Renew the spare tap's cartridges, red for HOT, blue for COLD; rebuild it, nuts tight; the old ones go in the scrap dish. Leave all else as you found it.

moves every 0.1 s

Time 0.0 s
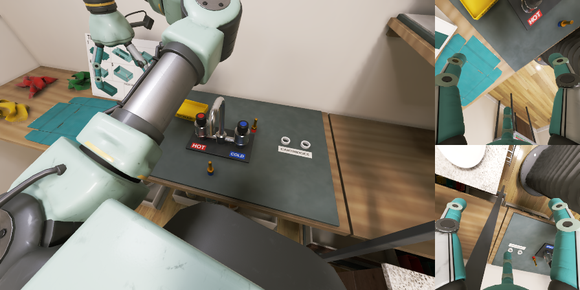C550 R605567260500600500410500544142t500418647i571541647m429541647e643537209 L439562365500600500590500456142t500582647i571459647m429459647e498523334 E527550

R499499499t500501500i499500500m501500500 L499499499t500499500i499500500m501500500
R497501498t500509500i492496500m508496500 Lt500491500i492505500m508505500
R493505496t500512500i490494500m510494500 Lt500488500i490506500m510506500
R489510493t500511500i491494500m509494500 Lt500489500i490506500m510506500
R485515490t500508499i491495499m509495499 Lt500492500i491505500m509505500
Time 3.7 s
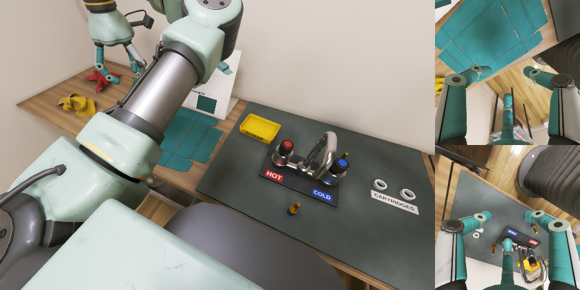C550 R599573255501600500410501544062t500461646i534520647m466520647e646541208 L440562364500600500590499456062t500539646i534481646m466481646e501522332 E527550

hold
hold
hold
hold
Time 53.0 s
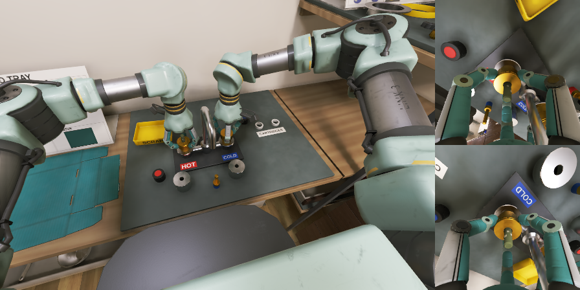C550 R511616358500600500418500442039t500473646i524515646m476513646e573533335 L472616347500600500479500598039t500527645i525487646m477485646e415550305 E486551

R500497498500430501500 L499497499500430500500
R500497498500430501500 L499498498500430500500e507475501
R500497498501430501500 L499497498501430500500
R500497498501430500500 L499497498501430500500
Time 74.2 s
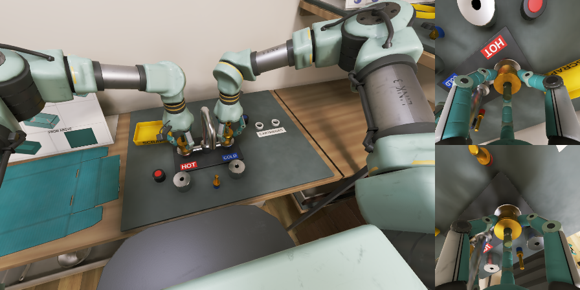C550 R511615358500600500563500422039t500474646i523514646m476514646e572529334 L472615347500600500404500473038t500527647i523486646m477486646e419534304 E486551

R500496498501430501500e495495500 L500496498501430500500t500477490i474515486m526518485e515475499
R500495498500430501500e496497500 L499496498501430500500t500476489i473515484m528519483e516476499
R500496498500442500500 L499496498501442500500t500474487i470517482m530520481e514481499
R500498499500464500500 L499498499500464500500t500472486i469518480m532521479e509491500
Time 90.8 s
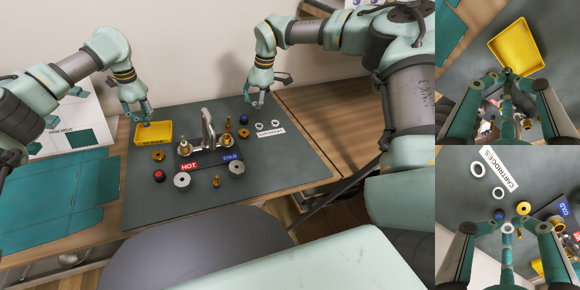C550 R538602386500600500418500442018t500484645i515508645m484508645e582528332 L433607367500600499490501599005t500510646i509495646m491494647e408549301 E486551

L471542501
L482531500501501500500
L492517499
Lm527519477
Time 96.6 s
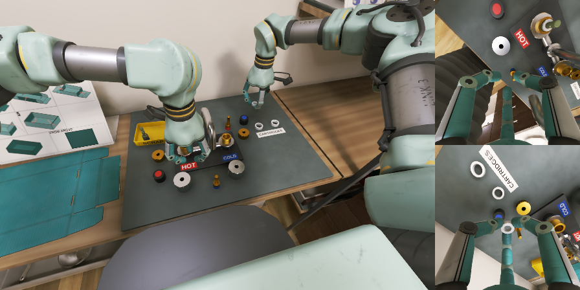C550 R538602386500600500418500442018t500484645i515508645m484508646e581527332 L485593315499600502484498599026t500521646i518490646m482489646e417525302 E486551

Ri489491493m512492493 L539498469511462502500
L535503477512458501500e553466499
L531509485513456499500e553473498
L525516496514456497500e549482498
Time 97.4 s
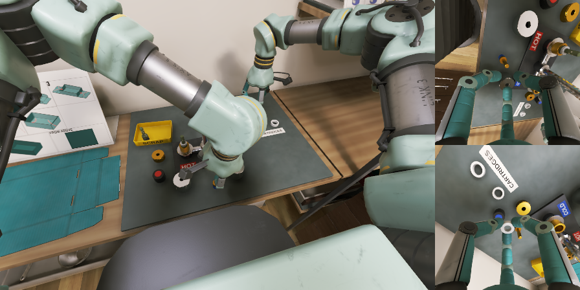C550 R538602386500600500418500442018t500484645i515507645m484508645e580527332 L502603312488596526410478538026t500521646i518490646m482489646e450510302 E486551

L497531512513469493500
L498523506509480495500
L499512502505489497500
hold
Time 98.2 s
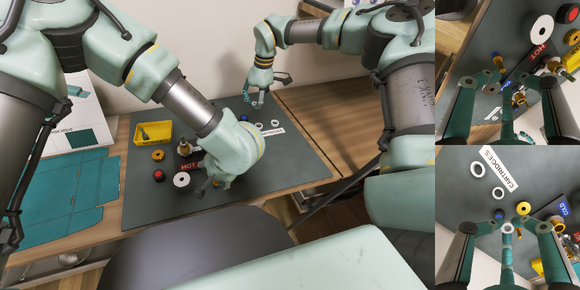C550 R538602386500600500418500442018t500484645i515507645m484508645e581527332 L501612316484593534402481507026t500521646i518490646m482489646e457512303 E486551

L499527498t500499500i499500500m501501500e499531513
L499530498t500497499i496502499m504503499e494540516
L499529498t500501501i501499501m499499501e491544516
L499525499e491541513
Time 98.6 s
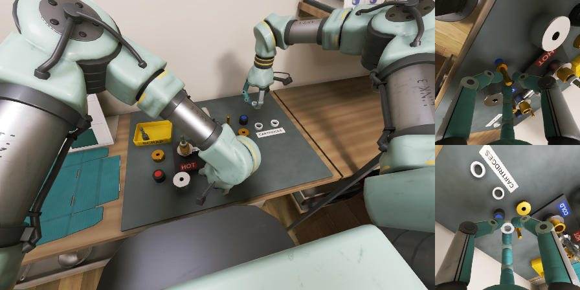C550 R538602386500600500418500442018t500484645i515507645m484508645e581527332 L501622315484593534402481507020t500518646i515491646m485491646e457524307 E486551

L499516499500500500500i502499501e491530509
Lt500501500
L499501498
hold
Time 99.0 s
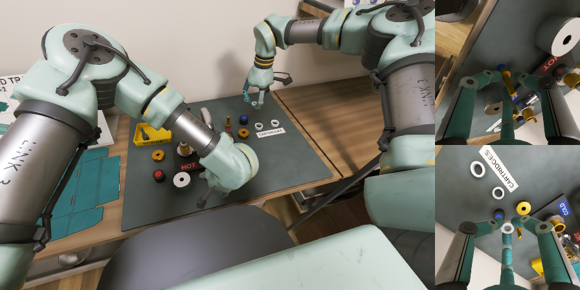C550 R538602386500600500418500442018t500484645i515507645m484508645e581527332 L501626315484593534402481507023t500520647i517490646m483490647e455531309 E486551

hold
hold
Rm511492494
L499499499
hold
L499499499
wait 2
Lt500495500i496503500m505503500
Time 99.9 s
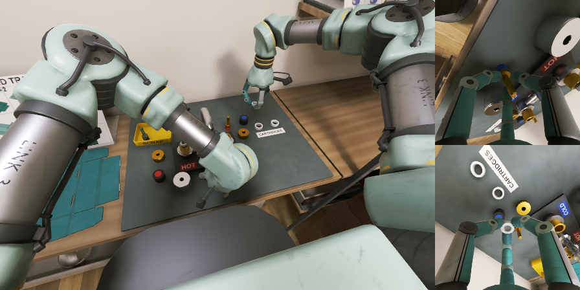C550 R538602386500600500418500442018t500484645i515507645m484508646e581527332 L501627315484593534402481507024t500520647i517490646m483490647e455531309 E486551

hold
L500499499t500495500i496503500m505503500
Lt500495500i500499500m505503500
Lt500495500m505503500
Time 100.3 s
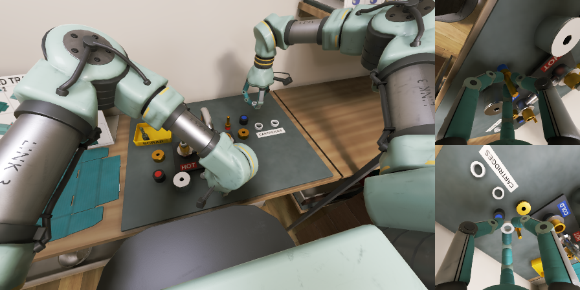C550 R538602386500600500418500442018t500484645i515507645m484508646e581527332 L501627316484593534402481507013t500514647i514492647m488493647e455531309 E486551

Lt500499499i498501499m502501499
Lt500495497i492505496m508505495
L499499499t500490494i485509492m514509490
Lt500486492i483510489m517511488
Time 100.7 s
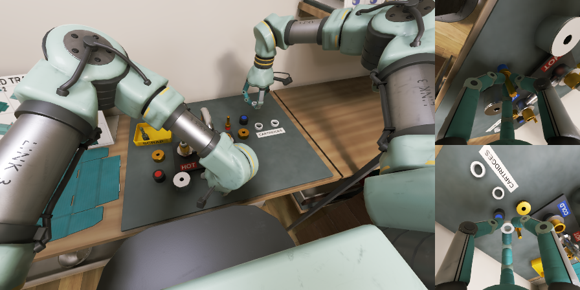C550 R538602386500600500418500442018t500484645i515507645m484508646e581527332 L501627316484593534402481507009t500513646i511493645m491494646e455531309 E486551

Lt500489494i488507493m513509491
L500493499t500490495i489506494m511508493
L501484498500499499500
L509470498499495498500m511509493
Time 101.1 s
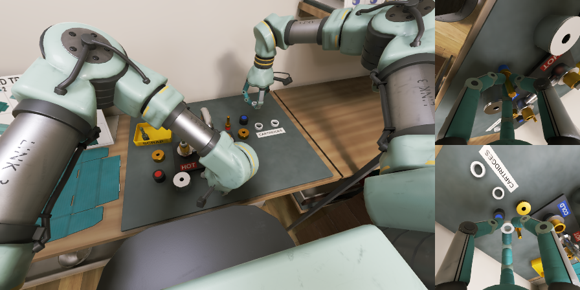C550 R538602386500600500418500442018t500484645i515507645m484508646e581527332 L501625316484593534402481507007t500512646i510494645m491494646e455530309 E486551

L520457498497491497500
L533449499495486496500i488507493m512509492
L542446500494483495500t500488494i486508492m514511491
L546447504494480495500t500486493i484509490m516512489e526475486
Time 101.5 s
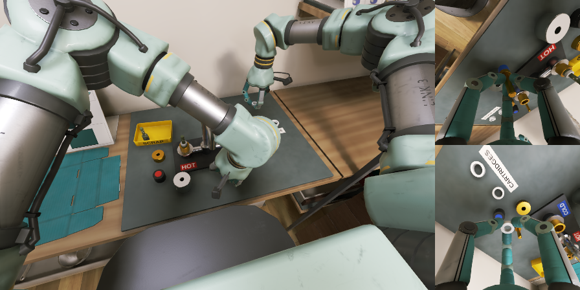C550 R538602386500600500418500442018t500484645i515507645m484508646e581527332 L510610316484595528401485494007t500512646i510494645m491494646e460518305 E486551

L546448510494480495500t500486492i484510489m517512488
L538455520494481496500
L526464532495483497500m516512488
L509477544496487497500e506518507
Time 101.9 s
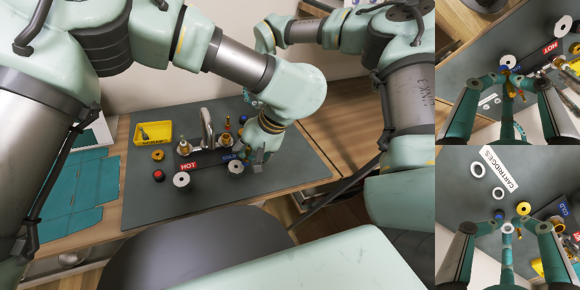C550 R538602386500600500418500442018t500484645i515507645m484508646e580527332 L524595322483597517404488473006t500512646i510494645m491495646e468512301 E486551

L492490555498491498500e495529514
L479503560499495499500e488537518
L471511562e488537516
L469518558500499500500e490539514
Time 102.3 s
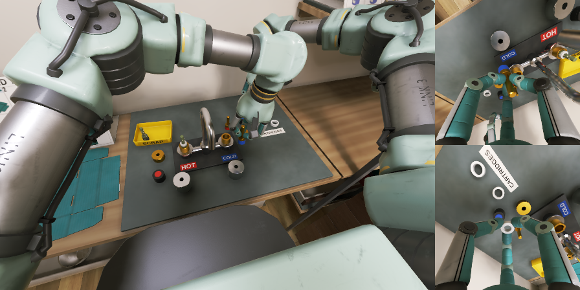C550 R538602386500600500418500442018t500484645i515507645m484508646e580527332 L520594341484598513407489465006t500512646i510494645m491495646e466523305 E486551

R500498498 L469524552e493539512
L475527540e497536509
L482526525
L491520512
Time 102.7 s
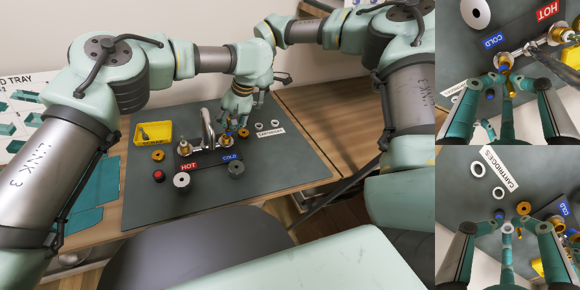C550 R538602386500600500418500442018t500484645i515507645m484508646e581527332 L511603356484598512407489465006t500512646i510494645m491495646e463534308 E486551

hold
Lm515513488
hold
hold
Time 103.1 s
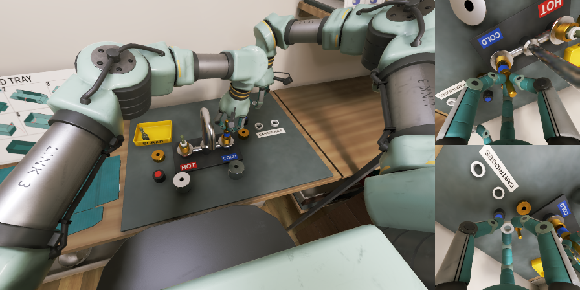C550 R538602386500600500418500442018t500484645i515507645m484508646e581527332 L510606358484598513407489465006t500512646i510494645m491495645e463536309 E486551

hold
Ri488492494 L499499498
L499500498501500502500
L500502498501500504500
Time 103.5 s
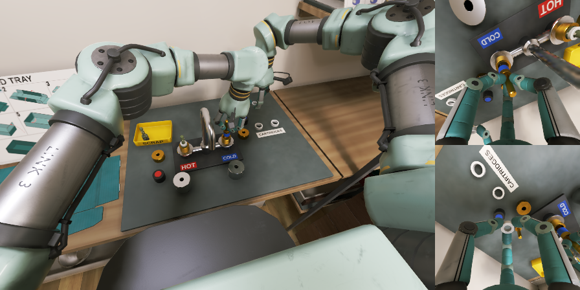C550 R538602386500600500418500442018t500484645i515508646m484508646e581527332 L510606358483598513407488465006t500512646i510494645m491495645e463536309 E486551

L500504498501500504500
L500505498501500503500
L499505498
L499505499
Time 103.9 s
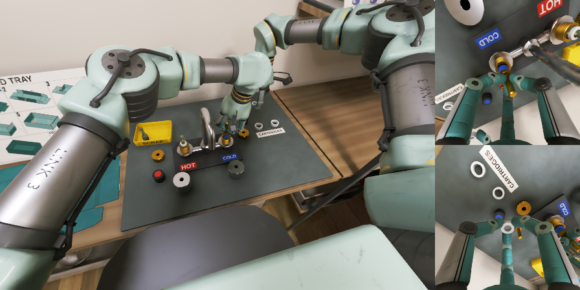C550 R538602386500600500418500442018t500484645i515508646m484508646e580527332 L510608358479597514408485465006t500512646i510494645m491495645e466537309 E486551

L499505498
L499505498t500485492i485511490m515513489
L499505498
L499498498
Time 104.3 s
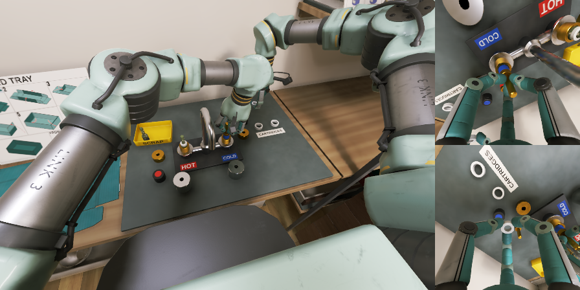C550 R538602386500600500418500442018t500484645i515508646m484508646e581527332 L510610358479597515408485465006t500512646i509495644m491496645e466538309 E486551

hold
hold
hold
hold
hold
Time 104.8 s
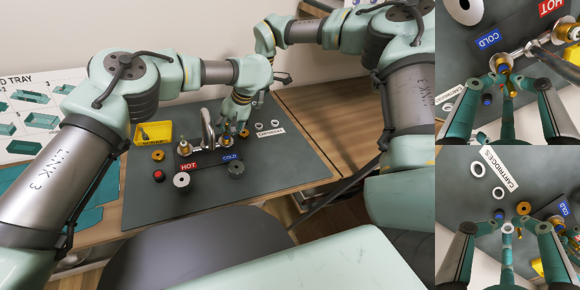C550 R538602386500600500418500442018t500484645i515508646m484508646e581527332 L510609358479597514408485465006t500513646i510495645m491496645e466538309 E486551

Ri488492493m511493495 Lt500482490i483512487m517513487
L500500499t500475484i475517479m525518478
L500502500t500474483i474517477m526518477
L500505500m526518477
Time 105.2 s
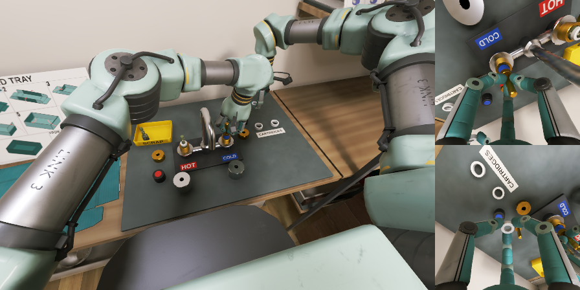C550 R538602386500600500418500442018t500484645i515508646m484508646e581527332 L510609358479597514408485465005t500512646i509496644m491496645e466538309 E486551

L500507499
L500508499
L499510499
L499511499
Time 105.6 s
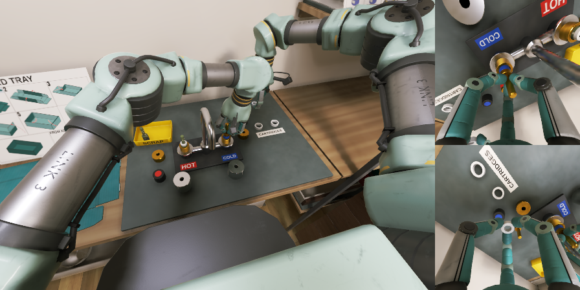C550 R538602387500600500418500442018t500484645i515508646m484508646e580527333 L511611359479597514408485464005t500512646i509496644m491497645e467540309 E486551

L499511499
L499512498
L498514499
L498514499
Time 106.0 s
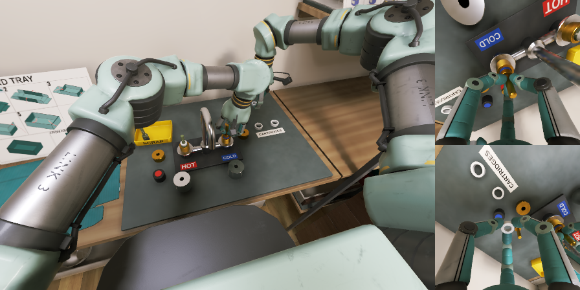C550 R538602387500600500418500442018t500484645i515508646m484508646e580527333 L511613359479597514408485464005t500512646i509496644m491497645e467541310 E486551

L498514499t499474483i475516479m526517478
L499513499
L499513499t500475484i473515478m529515475
L499512499
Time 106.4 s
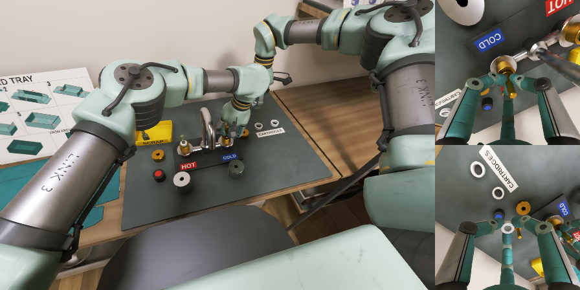C550 R538602387500600500418500442018t500484645i515508646m484508646e580527333 L511615359479597514408485465005t500512646i509496644m491497645e467542310 E486551

hold
L498506499
L498504499
L498502499
L499500499
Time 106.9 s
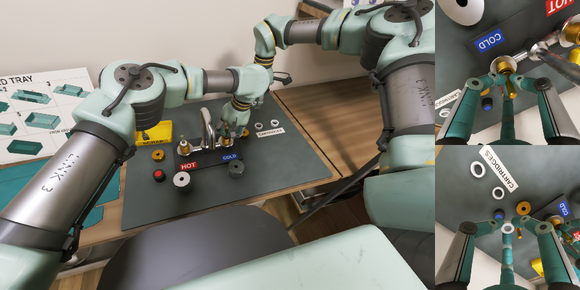C550 R538602387500600500418500442018t500484645i515508646m484508646e580528333 L511615359479597514408485465005t500512646i509495644m492497644e467542310 E486551

hold
L499500499
hold
Ri488491493m512492493
hold
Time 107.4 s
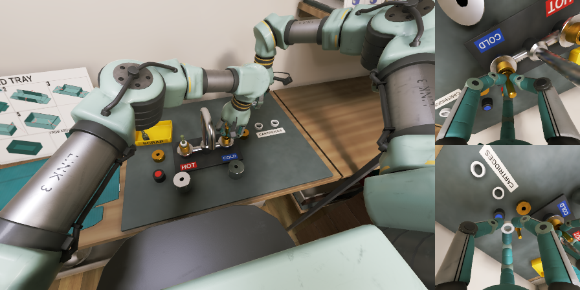C550 R538602386500600500418500442018t500484645i515508646m484508646e580527332 L511615358479597514408485465005t500512646i509495644m492496644e467542309 E486551

hold
L499498498
hold
hold
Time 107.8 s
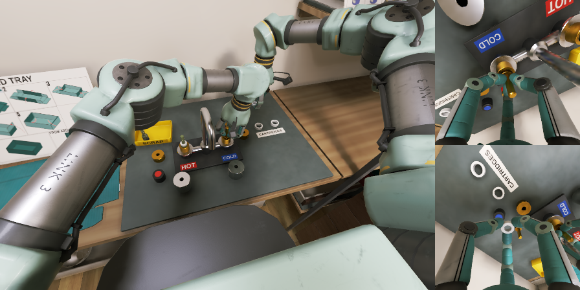C550 R538602386500600500418500442018t500484645i515508646m484508646e580527332 L511615358479597514408485465005t500512646i509495644m492496645e467542309 E486551

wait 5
Lt500481489i478512484m522513483
L499499498t500493497i492505496m508505496
L499500499t500501500i501500500m499500500
Lt500502500i502499500m499499500
Lt500503499i502499499m498499499
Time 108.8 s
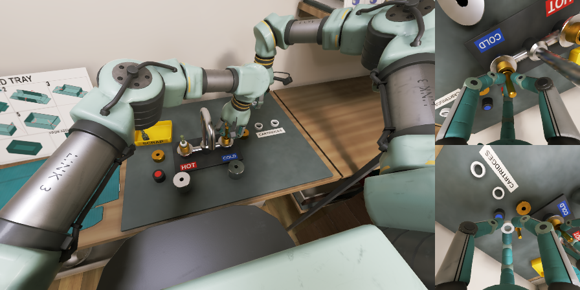C550 R538602386500600500418500442018t500484645i515508646m484508646e581527332 L511615358479597514408485465010t500515646i511494644m490495645e467542309 E486551

Lt500503500i503498500m497498500
Lt500506500i506496501m493495500
Lt500504500i507495502m494495501
Lt500503500m495496501
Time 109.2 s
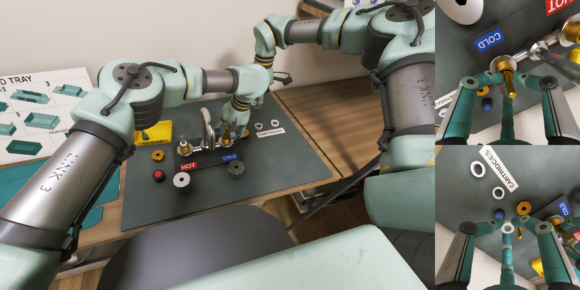C550 R538602386500600500418500442018t500484645i515508646m484508646e581527332 L510615358479597514408485465022t500520646i516491645m484491645e467542309 E486551

Li506495503
Li502499502
Lt500500501i500500501
L499497498
L499489498
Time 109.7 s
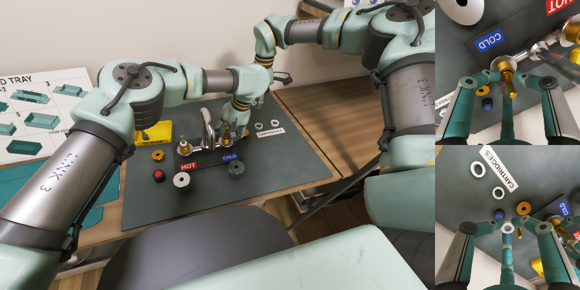C550 R538602386500600500418500442018t500484645i515508646m484508646e581527332 L511615358479597514408485465026t500521647i519489647m482490646e467542309 E486551

L499479498500501500500
L499464498499503499500
L498453498498504498500
L496443498496506498500
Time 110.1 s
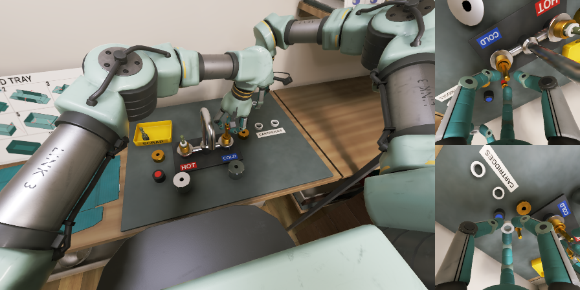C550 R538602386500600500418500442018t500484645i515508646m484508646e580527332 L511603358481597514406486468026t500521647i519489647m482490646e465536309 E486551

R498498497 L493436498495508497500
R493496492 L488432496495510497500
R485493484 L482432494495511496500
R472488473 L470437491495511495500
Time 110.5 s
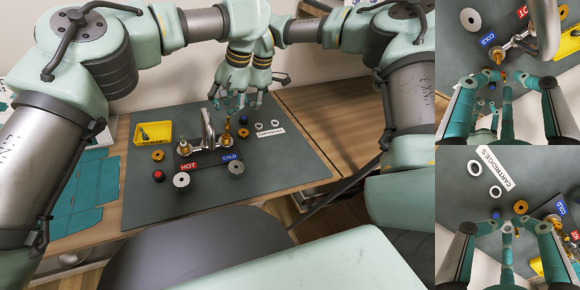C550 R536602384500600500418500442018t500484645i515508646m484508646e580526332 L508584357485598510403488478026t500521647i519489647m482490646e461525307 E486551

R462485463 L459445488494512495500
R454485456 L447461485494512495500
R451486453 L439479483495512495500
R452492453 L436502483495511495500
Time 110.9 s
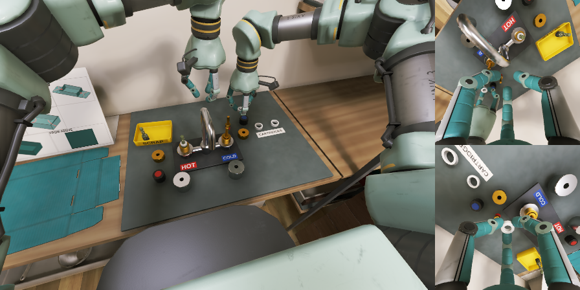C550 R521597370500600500418501442018t500484645i515508646m484508646e578522331 L490569353493600505400493494026t500521647i519489647m482490646e443517305 E486551

R455498456 L439520483495511495500
R467506466 L448536485496510496500
R479511478 L459544488496509496500
R490509489 L474542492497506498500
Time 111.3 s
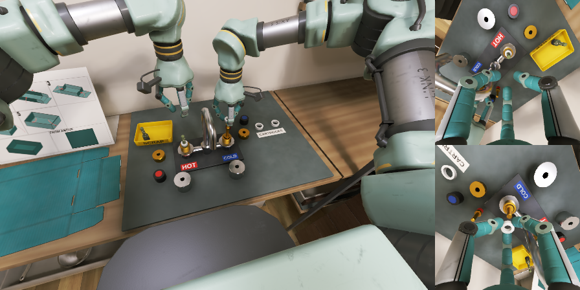C550 R511599359501600500418501442018t500484645i515508646m484508646e573521332 L473581348499600501400499506026t500521647i519489647m482490646e421525303 E486551

R496505495 L486534495498504498500
L495520497
hold
hold
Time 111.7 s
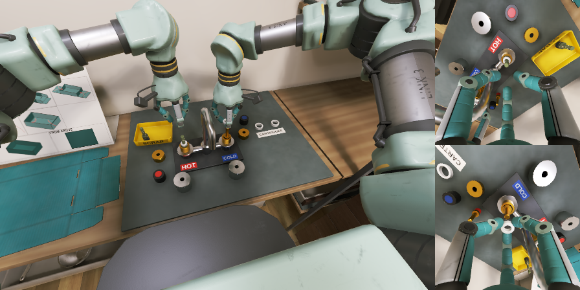C550 R510600358500600500418500442018t500484645i515508646m484508646e572522333 L471588347500600500400500508026t500521647i519489647m482490646e416533303 E486551

hold
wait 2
R500500499
R501502498
R502503497
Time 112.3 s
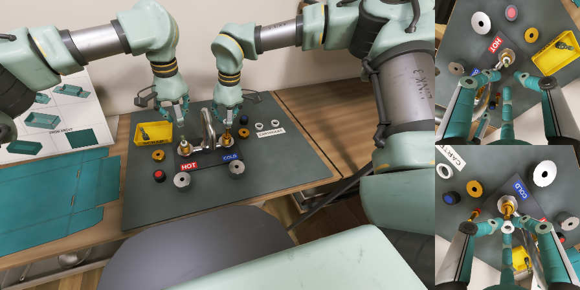C550 R510600359500600500418500442018t500484645i515508646m484508646e573522333 L471588347500600500400500508026t500521647i519489647m482490646e416533303 E486551

R503504497
R503504497
R502505498
R501505498
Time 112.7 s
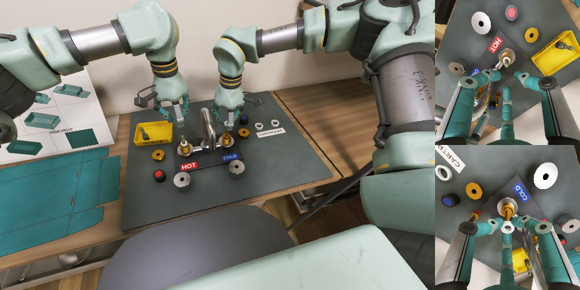C550 R511602358500600500418500442018t500484645i515508646m484508646e573523333 L471588347500600500400500508026t500521647i519489647m482490646e416533303 E486551

R500506498
R500505498
R500505498
R500504499
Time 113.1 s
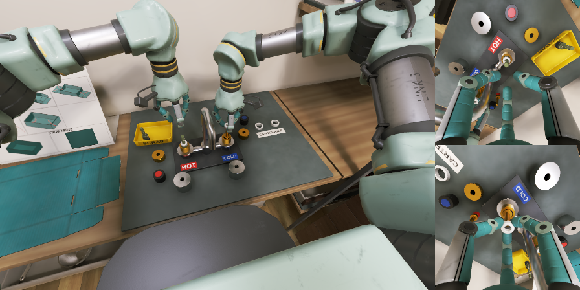C550 R511604358500600500418500442018t500484645i515508646m484508646e574524333 L471588347500600500400500508026t500521647i519489647m482490646e416533303 E486551

hold
R499501499
R499500498
R499501498
